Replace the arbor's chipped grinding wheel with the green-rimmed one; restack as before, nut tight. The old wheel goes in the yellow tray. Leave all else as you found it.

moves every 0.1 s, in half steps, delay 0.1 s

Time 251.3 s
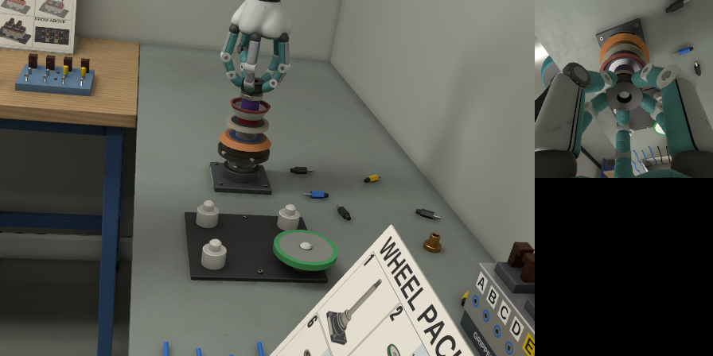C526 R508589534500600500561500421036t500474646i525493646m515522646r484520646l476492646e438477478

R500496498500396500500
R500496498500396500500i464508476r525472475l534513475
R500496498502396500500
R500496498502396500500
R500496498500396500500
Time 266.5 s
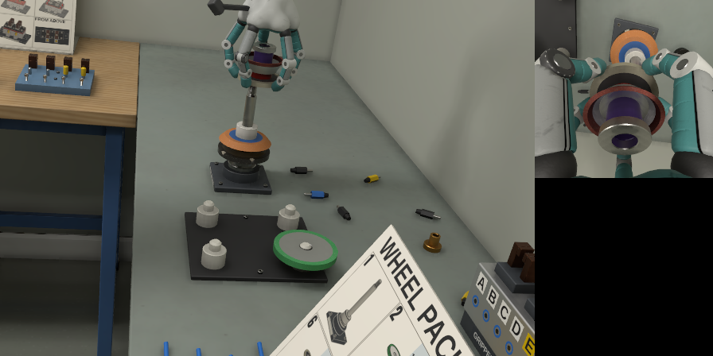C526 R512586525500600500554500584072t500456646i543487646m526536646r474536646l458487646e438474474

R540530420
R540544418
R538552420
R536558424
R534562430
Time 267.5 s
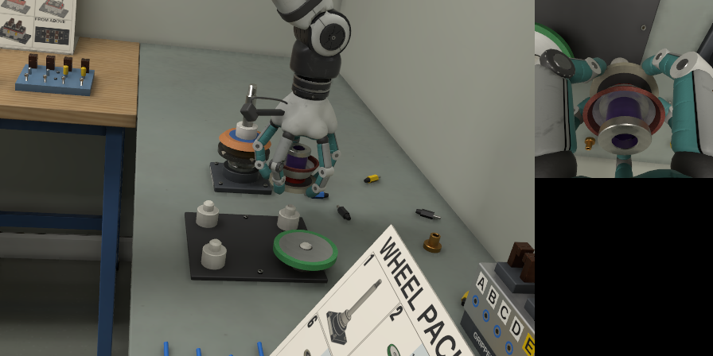C526 R529619492499600500554500584072t500456646i543487646m526536646r474536646l458487646e457490464

R500528494
R498512498
hold
hold
R498496498
hold
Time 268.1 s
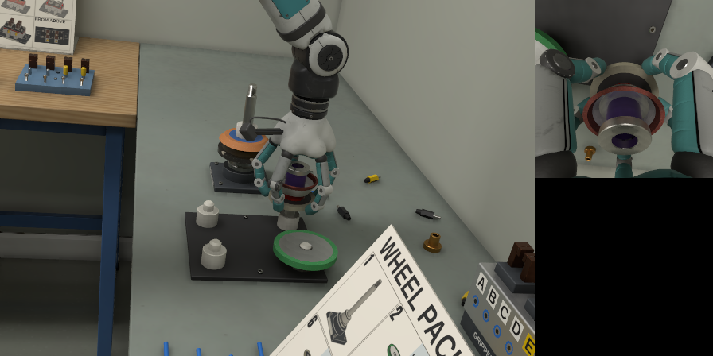C526 R530623491500600500554500584072t500456646i543487646m526536646r474536646l459487646e458493465

hold
hold
R498498500
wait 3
R500504498
R500510498
R498516498
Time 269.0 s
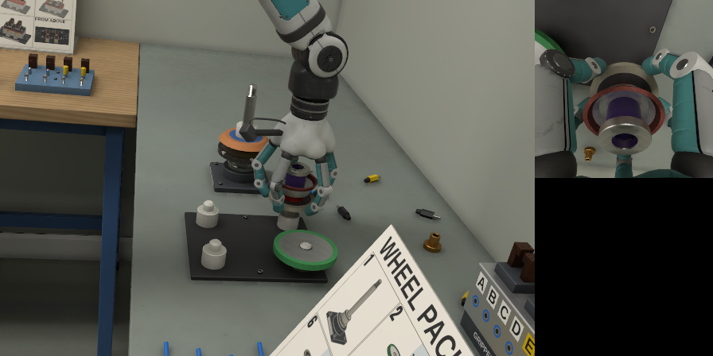C526 R530625491500600500554500584072t500456646i543487646m526536646r474536646l459487646e459494465

R498516500
R500516500
R500514500
R498508498
hold
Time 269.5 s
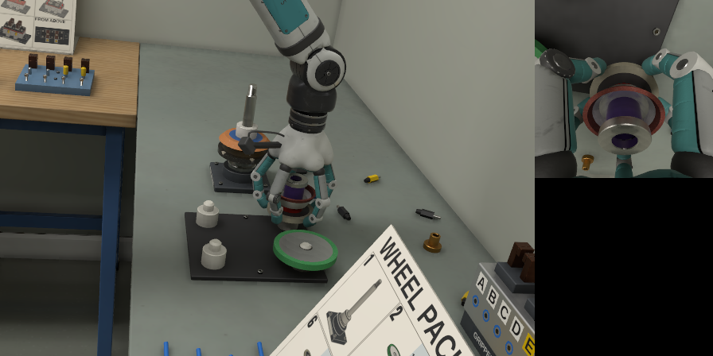C526 R530630492500600500554500584072t500456646i543487646m526536646r474536646l459486646e460497465

hold
Rt500521493i469507487m484475488r518477489l528508489
Rt500507499i489503498m494491498r506492498l510503498
Rt500499500i500500501m500500501r500500501l500500501
Ri501500500m500501500r499500500l499500500
Rr500500499
Rt500500499m500500499r500500499l500500499
Rt500498500i502499500m501501500r499502500l498499500
Rt500493500i506498500m504505500r496506500l493497500
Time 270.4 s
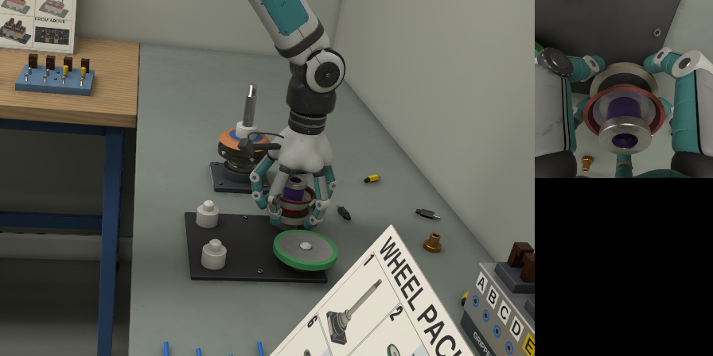C526 R530630492500600500554500584078t500453646i545486646m528538646r473538646l456486646e460497465

Rt500490500i509496500m506508500r494508500l490496500
Rt500493500i507497500m504506500r495506500l493498500
Ri503499500
Ri501500500
Rt500500501
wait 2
R498484498
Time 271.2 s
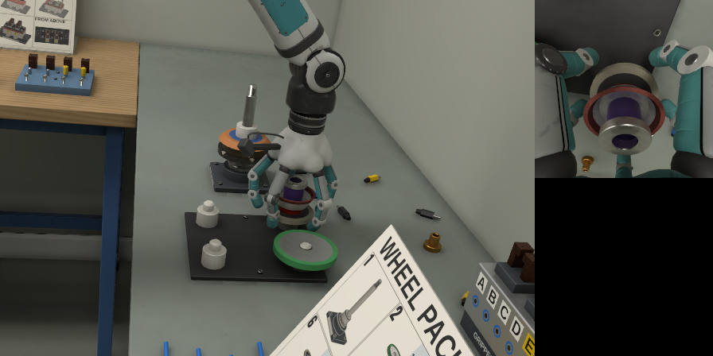C526 R530630492500600500554500584096t500444647i553483646m533545646r467545646l447483646e460497465

R498466498
R498448498r500500501
R500436500
R500432500
R498436498
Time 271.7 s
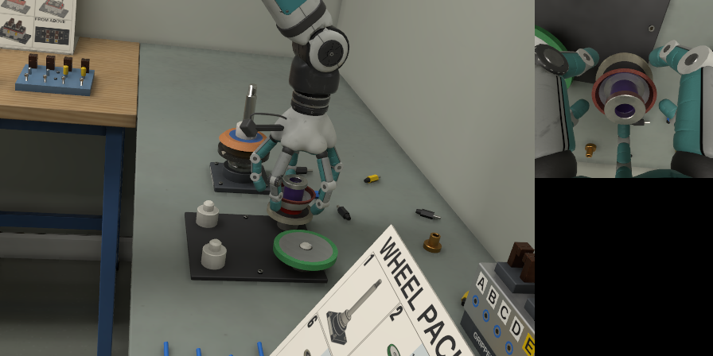C526 R530618492500600500554500584096t500444647i553483646m533545646r467546647l447483646e456488464

R498450498
R500468498
R498484498
hold
hold
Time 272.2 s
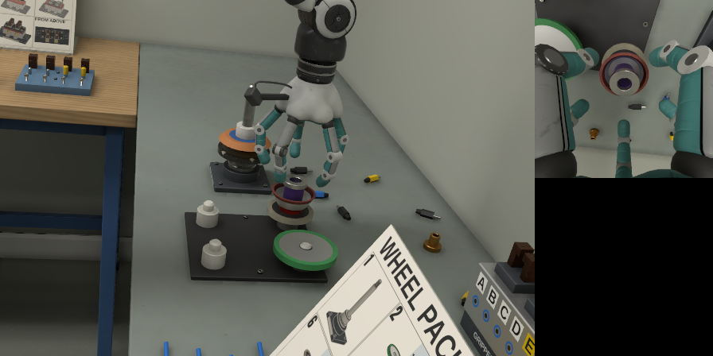C526 R530608491500600500554500584096t500444647i553483646m533545646r467545647l447483646e453484463

hold
Rt500496500i503499501m502503501r498503500l496499501
Rt500480500i518494501m512516501r489515500l481494501
Rt500459494i539487494m524533494r476534494l461487495
Rt500450484i550484484m529539486r471539486l454485486
Rt500461481i541487481m525535481r475535481l459486481
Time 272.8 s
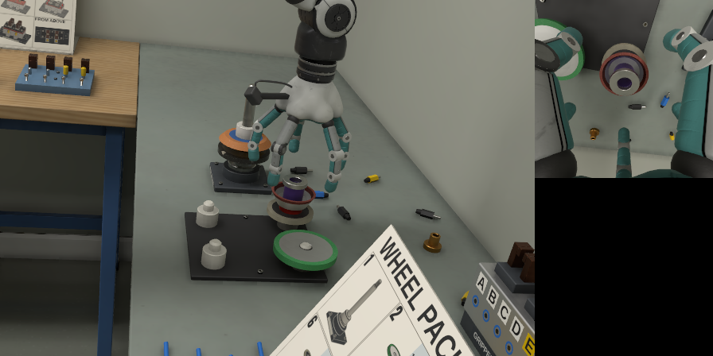C526 R530609491500600500554500584155t500413644i580474646m550568645r450569646l420474646e453484463

hold
Rt500490492l489496492
Rt500495495
Rt500499498
Ri501499499
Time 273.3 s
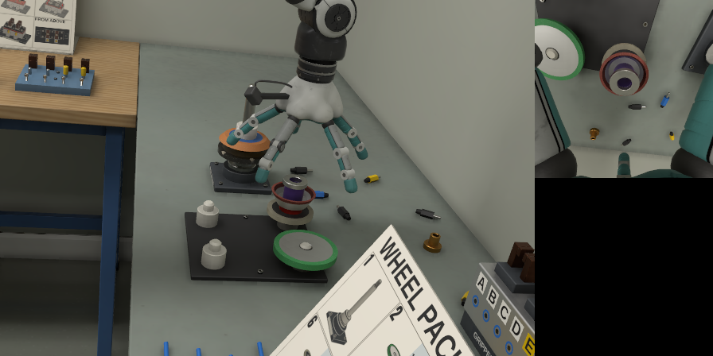C526 R530609491500600500554500584158t500384628i611464629m569596629r431596629l388463629e453484463

R492496500t500503502i496501503m498496503r502496503l504501503
R478492503500502500500t500505505i494502504m497495504r503495504l505502504
R458490508500506500500t500505504m497495503r503495503l505502503
R435494511500508500500t500505504i495502503m497496503r503496503l505502503
R417498516500512500500t500505504i495501503m497496503r503496503l505502502
R407500521500516500500t500501501i499500501m499499501r501499501l501500501
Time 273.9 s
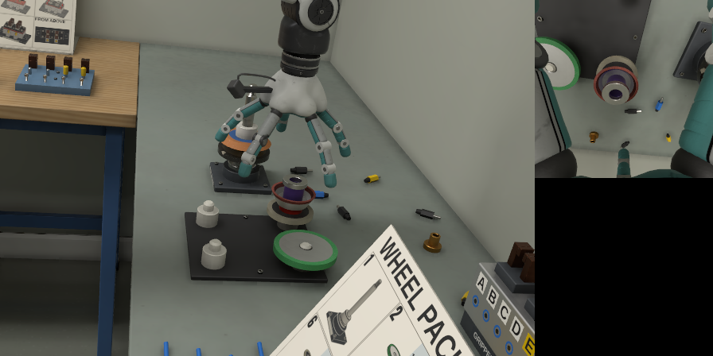C526 R519608494500600500558500581158t500390633i605466634m565589633r435589633l395466633e446477464

R402502527500516500500t500507504i491503506m493491507r507491507l509503506
R402504531500518502500t500501501i499500500m499500500r501499500l502501501
R408506537500520502500t500504503i496501502m497496502r503496502l505502503
R415506546500518500500t500498499i503499498m502502498r498502498l498499498
R435506551500516500500l498499499
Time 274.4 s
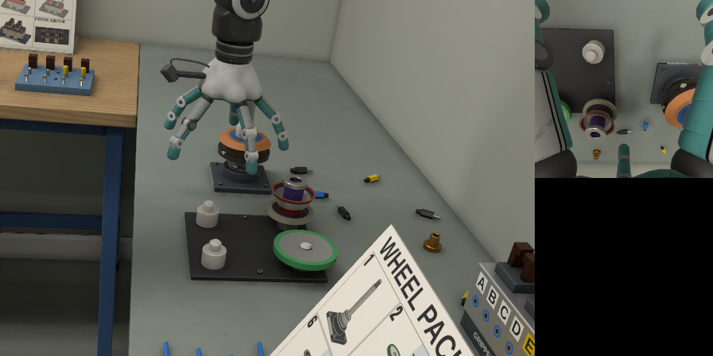C526 R493609503500600500572500570158t500395637i600467637m561584637r439584637l401468637e435469469

R461506554502512502500
R491504556502510502500
R519502555500508502500
R530502546500506500500
R528500532502504500500
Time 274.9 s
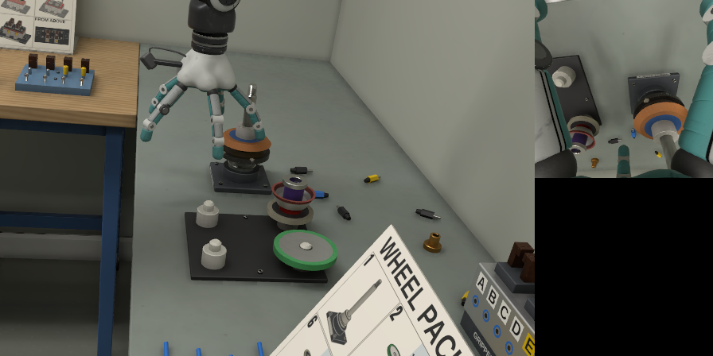C526 R489611518500600499579501562158t500393635i602467636m563586636r437586636l398467636e435473477

R519498515502502500500
hold
hold
hold
R500498498
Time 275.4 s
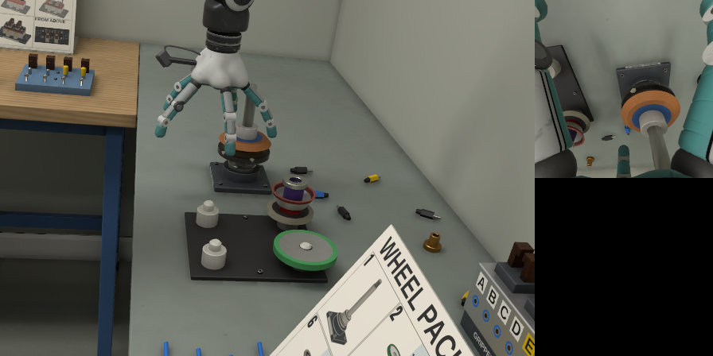C526 R492611522500600500579500561158t500393635i602467636m563586636r437586636l398467636e436475478

R502504498
R504518500
R504526500
R506528502
R506526502
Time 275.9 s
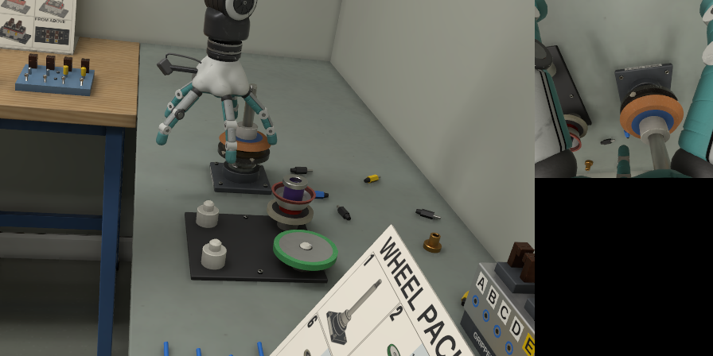C526 R493616523500600500579500561158t500393635i602467636m563586636r437586636l398467636e439478480

R504522500
R502514498
R500504498
hold
Rt500502501i497501502m499499501r501499501l502501502
Rt500505504i494502504m497496504r503497503l506502504
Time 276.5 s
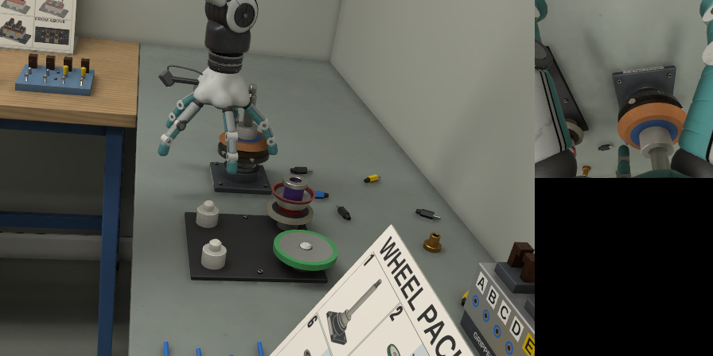C526 R494620523500600500579500561158t500393635i602467636m563586636r437586636l398467636e440481481

Rt500508506i491503507m495493506r505494506l509503506
Rt500510507i489504507m494492507r506492507l510503507
Rt500511507i489504507m493491507r506491507l511503507
Rt500510506i489504505m493491506r507491506l510503506
Rt500508503i491503503m497496502r506491504l510503503
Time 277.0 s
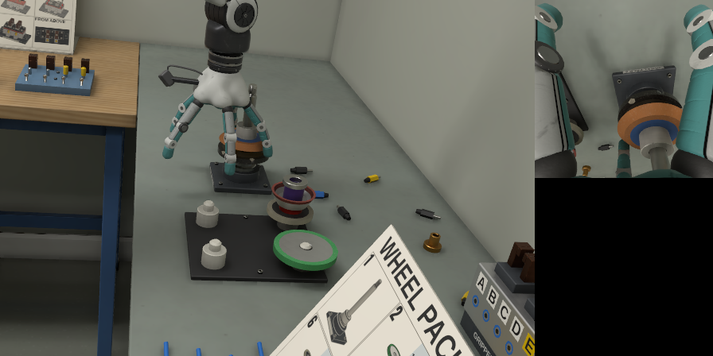C526 R494620523500600500579500561158t500406645i589471645m556577644r444577643l411471644e440481481

Rt500507501i497501501m500501499r500501499l504502501
Rt500503500i499500501m499500501r500501500l502501501
Rt500499499i488504503m492490505r507492504l510503503
Rt500510503i471509505m481475509r518476508l528509506
Rt500524504i455515502m471461507r529462507l544514503
